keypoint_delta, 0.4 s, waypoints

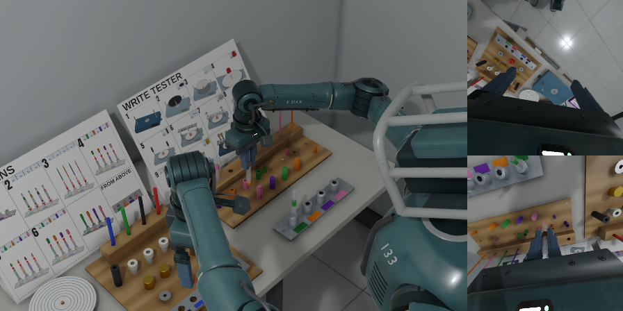R -8 1129 1227, -1 100 0, -72 -1 -70, 10. L -102 931 766, 0 100 0, -27 0 -96, 110. Base. Camera 2134, -3 67 74, 100 4 0

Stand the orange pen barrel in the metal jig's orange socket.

R650505462499499497505500504 L500500500500499500500499500
